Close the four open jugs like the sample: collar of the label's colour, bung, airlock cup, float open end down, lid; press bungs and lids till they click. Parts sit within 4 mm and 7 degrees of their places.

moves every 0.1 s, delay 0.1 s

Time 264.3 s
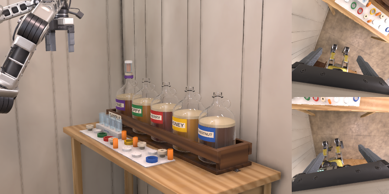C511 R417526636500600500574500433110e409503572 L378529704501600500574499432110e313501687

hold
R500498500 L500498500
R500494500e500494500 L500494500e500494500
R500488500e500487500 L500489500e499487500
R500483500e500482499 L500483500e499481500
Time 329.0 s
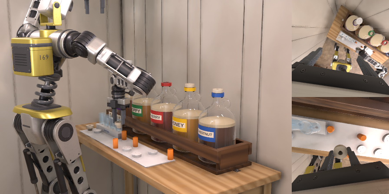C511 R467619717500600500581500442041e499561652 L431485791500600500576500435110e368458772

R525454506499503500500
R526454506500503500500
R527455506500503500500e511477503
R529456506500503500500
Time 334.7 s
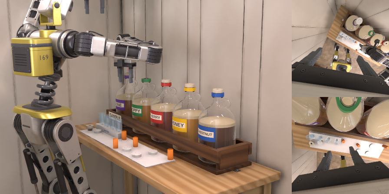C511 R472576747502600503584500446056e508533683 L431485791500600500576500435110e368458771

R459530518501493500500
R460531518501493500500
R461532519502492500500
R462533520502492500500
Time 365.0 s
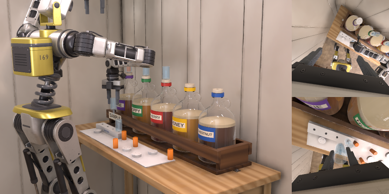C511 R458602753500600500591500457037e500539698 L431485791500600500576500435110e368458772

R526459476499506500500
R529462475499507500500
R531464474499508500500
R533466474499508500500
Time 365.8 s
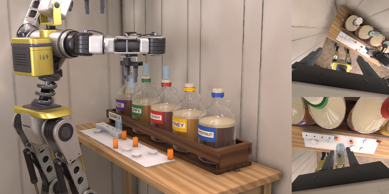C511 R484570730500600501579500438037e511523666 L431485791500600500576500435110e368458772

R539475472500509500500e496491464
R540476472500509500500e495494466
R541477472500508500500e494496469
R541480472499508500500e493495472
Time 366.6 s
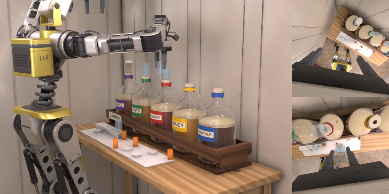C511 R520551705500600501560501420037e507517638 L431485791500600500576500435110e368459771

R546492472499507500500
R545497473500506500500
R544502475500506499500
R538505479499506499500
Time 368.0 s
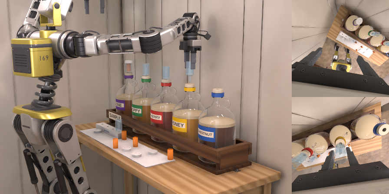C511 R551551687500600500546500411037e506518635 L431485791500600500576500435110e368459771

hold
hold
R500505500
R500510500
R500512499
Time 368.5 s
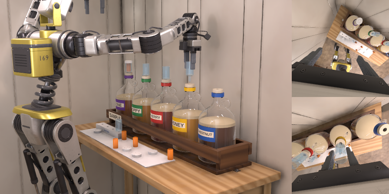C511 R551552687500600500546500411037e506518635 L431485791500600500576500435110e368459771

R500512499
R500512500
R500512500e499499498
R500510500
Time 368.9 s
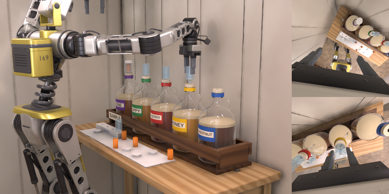C511 R551557687500600500546500411037e505519634 L431485791500600500576500435110e368459771

R500507500
R500504500
R500501500
hold
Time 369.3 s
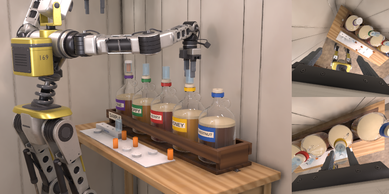C511 R551560687500600500546500411037e505519633 L431485791500600500576500435110e368458772

hold
R500501500500500500514
hold
R500500500
hold
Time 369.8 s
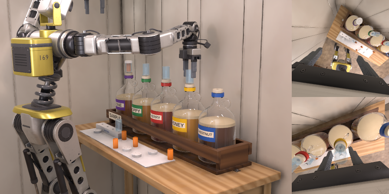C511 R551561687500600500546500411051e505519633 L431485791500600500576500435110e368458772

R500494500
R500484500
R494475502
R484469506
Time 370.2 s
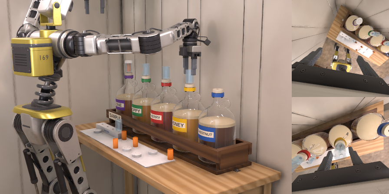C511 R550556687500600500546500411051e505519633 L431485791500600500576500435110e368458772

R471474511500499500500
R459486517500496499500
R453501521500494499500
R453513523501493499500
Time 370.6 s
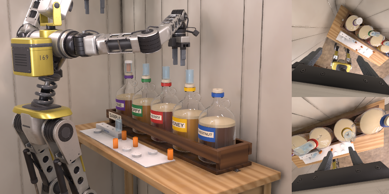C511 R536547693502600500549500413051e505517633 L431485791500600500576500435110e368458772

R455521524501492499500
R457526525501491500500
R459530525501490500500e502501507
R461533525502489499500
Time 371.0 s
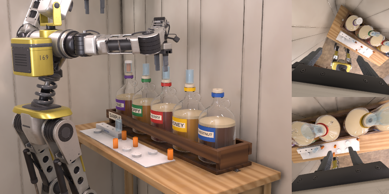C511 R517557703503600502560499420051e505519633 L431485791500600500576500435110e368458772

R463534525502489499500
R464536524502488499500
R465536525502488499500
R465537524502488499500
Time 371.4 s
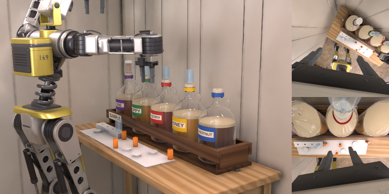C511 R501572714505600505573499432051e507521639 L431485791500600500576500435110e368458772

R466537524503488499500
R468538524503488499500
R468539524503489499500e503516534
R469539525503489499500
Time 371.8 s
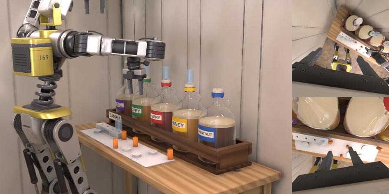C511 R486589725506599509584500446051e510527652 L431485791500600500576500435110e368458772

R469539525502489499500
R469539524502490499500
R471538523502491499500
R473537523502492499500
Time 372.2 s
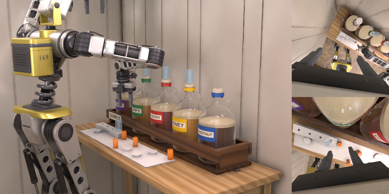C511 R473606736506599513591500460051e509537668 L431485791500600500576500435110e368458772

R477532520502492500500
R482524515502493500500e492513519
R489515509502495500500e495506512
hold
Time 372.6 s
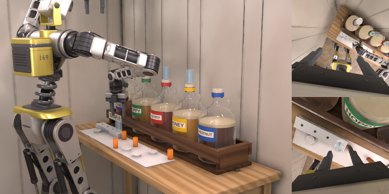C511 R463619744505599516595500470051e505546680 L431485791500600500576500435110e368458772

hold
hold
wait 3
R501500500
hold
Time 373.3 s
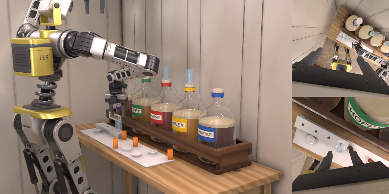C511 R463619744505599517596500471051e505546681 L431485791500600500576500435110e368458772

hold
hold
R500506501
R500513502
R501523503
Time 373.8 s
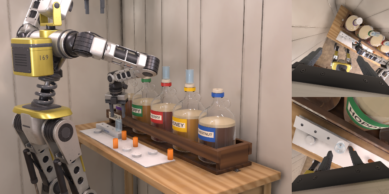C511 R463621744505599517596500471051e504546681 L431485791500600500576500435110e368458772

R501530505
R501525504
R501514503
R500506501
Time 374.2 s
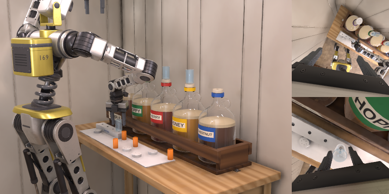C511 R464631746505599516596500471051e502552683 L431485791500600500576500435110e368458772

hold
hold
hold
R500500500500500500477
hold
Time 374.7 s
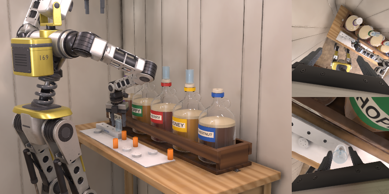C511 R464632746505599517596500471051e501553683 L431485791500600500576500435110e368458772

hold
hold
R500494500
R500484500
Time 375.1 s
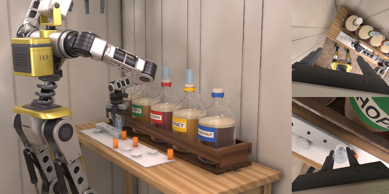C511 R464632746505599517596500471037e502552683 L431485791500600500576500435110e368458772

R503472498
R506462493e511478491
R511456487500501500500e514473484
R516454482500504500500
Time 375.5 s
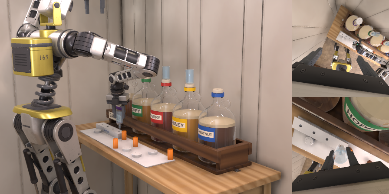C511 R466618744505598517596500471037e504547680 L431485791500600500576500435110e368458772

R520455479499506500500
R523456478499507500500
R525457478499508500500
R526458477499508500500
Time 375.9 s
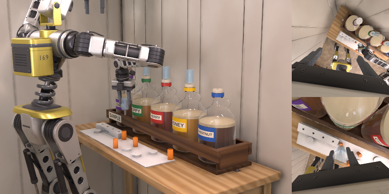C511 R475599735506598516593500462037e510535668 L431485791500600500576500435110e368458772

R527459477500509500500
R529460476500509500500
R530461476499510500500
R531462475499511500500
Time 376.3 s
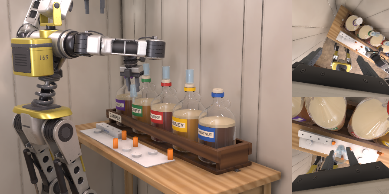C511 R487580724508598515587501450037e510526651 L431485791500600500576500435110e368458772

R532463475500511499500
R532464474500511499500
R533465474499512500500
R534466474499512500500
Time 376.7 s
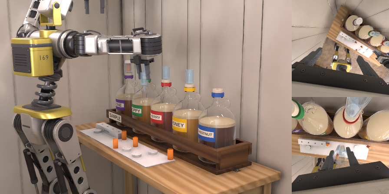C511 R502562712511598513575500434037e505520634 L431485791500600500576500435110e368458772

R535467473500512500500
R536469472500512500500
R536471471499512500500
R537472471499512499500
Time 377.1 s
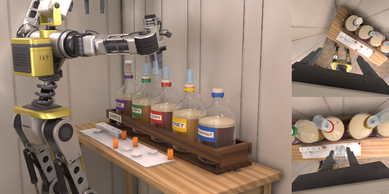C511 R516550701513599512564501423037e502519627 L431485791500600500576500435110e368458772

R538473470500513499500
R538476469500513500500
R539479468499512500500
R541481468499511499500
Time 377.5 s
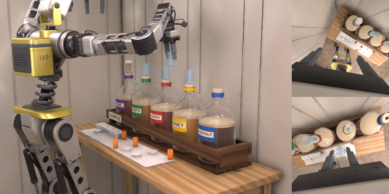C511 R532538687514599509548501412037e500518624 L431485791500600500576500435110e368458772

R541485467500511499500
R542489466500511499500
R543495465499511499500e501496504
R542502465499511499500e501495504
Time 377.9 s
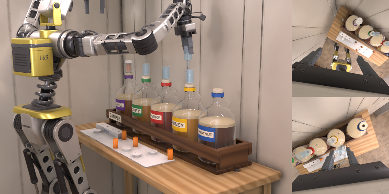C511 R550532672515599506533501406037e500517624 L431485791500600500576500435110e368458772

R541510466499510499500
R539518466499509499500
R535526469499508499500
R530531473500508498500
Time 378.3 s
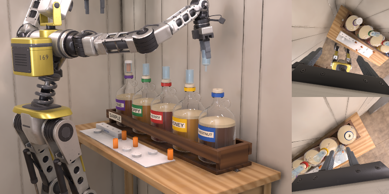C511 R567538657516599504519501402037e501516626 L431485791500600500576500435110e368458772

R523531478499507498500
R516526484499507499500
R509518491
R504508497500502500500
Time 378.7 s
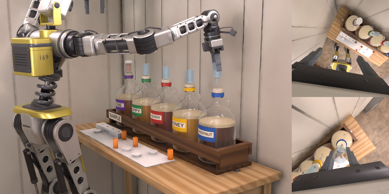C511 R576550648517599502508500400037e501518626 L431485791500600500576500435110e368458772

hold
hold
hold
hold
R500505501
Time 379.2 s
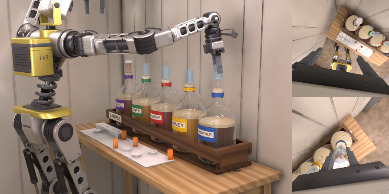C511 R576551648517599501507500400037e501518626 L431485791500600500576500435110e368458772

R500509501
R500512500
R500513499
R499512500
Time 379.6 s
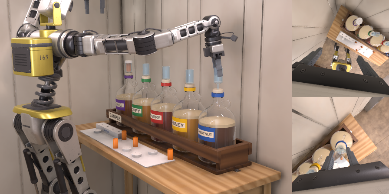C511 R576555648517599501507500400037e501519625 L431485791500600500576500435110e368458772

R500511500
R500510500
R500508500
hold
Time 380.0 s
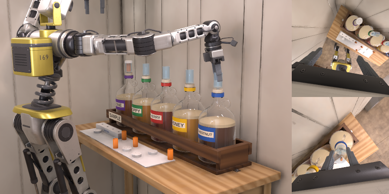C511 R576560648517599501507500400037e500519624 L431485791500600500576500435110e368458772

hold
R500500500
hold
R500500500500500500514
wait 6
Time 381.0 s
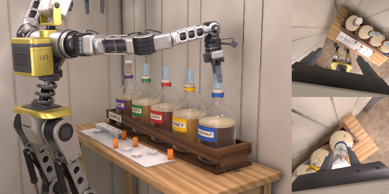C511 R576560648517599501507500400051e500520624 L431485791500600500576500435110e368458772

hold
R500498500
R500490500
R498480501
R490473505
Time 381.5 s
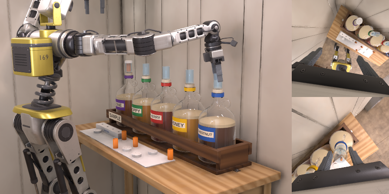C511 R576559648517599501507500400051e500519624 L431485791500600500576500435110e368458772

R479472510
R465484515
R455500518500499500488
R452515516
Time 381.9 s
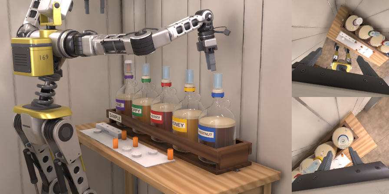C511 R567548652517598501508500400051e498519620 L431485791500600500576500435110e368458772

R454525514500499501500e478507475 Le501500500
R457532512500499501500
R460537512501498501500
R462541509
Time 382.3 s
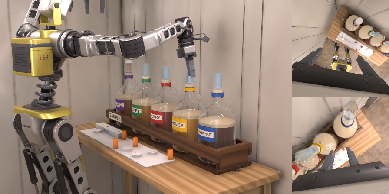C511 R548558659518598501509499400039e488521609 L431485791500600500576500435110e368458772

R465544507500499501500
R468546505500498501500
R471547504
R474547502501498500500e492500494
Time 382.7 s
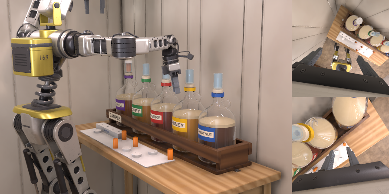C511 R533576662518598501512499401039e481521603 L431485791500600500576500435110e368458772

R476549501e496501497
R480550500500498501500e502500501 Le499498500
R484551498e509499506
R490552496501499500500e513500508
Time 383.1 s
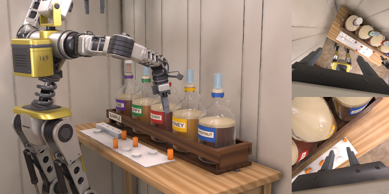C511 R522598663517599502514500401039e479521602 L431485791500600500576500435110e368459771

R495553493501499500500e517502512
R503549490500498500500e519503517
R510543488e520503519
R515531489
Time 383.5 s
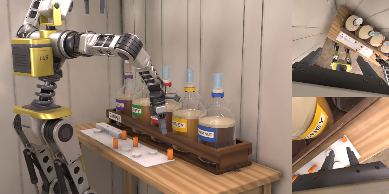C511 R520621660517599503516500401039e487521608 L431485791500600500576500435110e368459771

R515520491500499499500
R509509495
R503502498
hold
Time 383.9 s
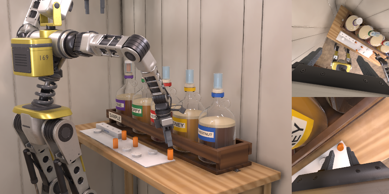C511 R526631656517598503518500402039e492523613 L431485791500600500576500435110e368458771

hold
R501509500
R502517501
R502517501
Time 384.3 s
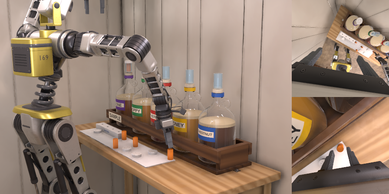C511 R526634656517598503518500402039e493523614 L431485791500600500576500435110e368458771

R502512500
R501506500
hold
hold
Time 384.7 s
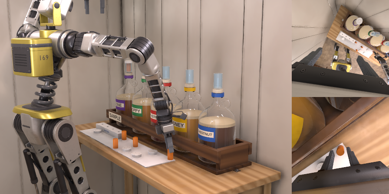C511 R527638656517598503518500402039e496525618 L431485791500600500576500435110e368458771

hold
R500500500500500501475
hold
hold
hold
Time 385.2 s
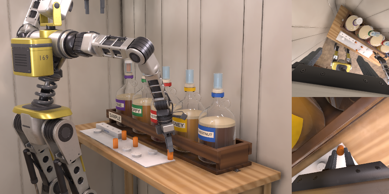C511 R527638656517599503518500402024e496525618 L431485791500600500576500435110e368458771

R498495501
R495486503
R489476507
R481468514500501500500
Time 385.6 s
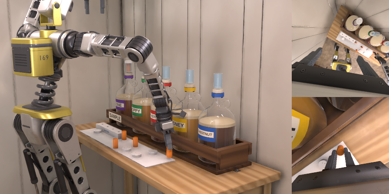C511 R525634657517599503518500402024e495524616 L431485791500600500576500435110e368458771

R477461517500502500500
R479455517500502500500
R486451516500502500500
R492448514500502500500
